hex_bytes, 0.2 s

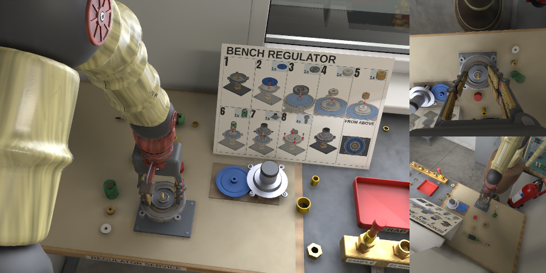R -90 844 487, 0 100 1, -99 0 12, 54. Camera 950, 0 79 61, 100 -1 0

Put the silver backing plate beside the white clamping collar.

8018037DD8008008009EC
